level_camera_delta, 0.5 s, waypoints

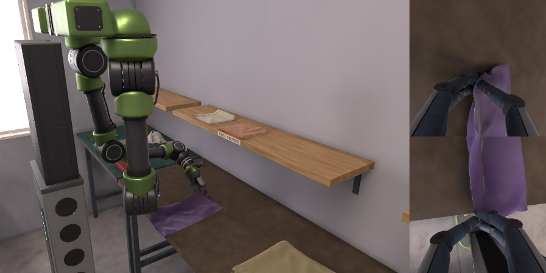R -241 773 1245, 29 96 -6, 54 -21 -81, 0, tips 0 -6 143, 12 6 145, -12 9 145. L -12 772 1397, 40 91 -7, 53 -30 -79, 0, tips 0 7 144, 12 -7 146, -12 -12 145. Base. Camera 1607, 0 33 94, 100 0 0

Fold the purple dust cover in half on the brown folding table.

R484528522499499499500t500502499i500497499m500499499 L486526522493501500500t500497499i500504498m500501499 B500500500
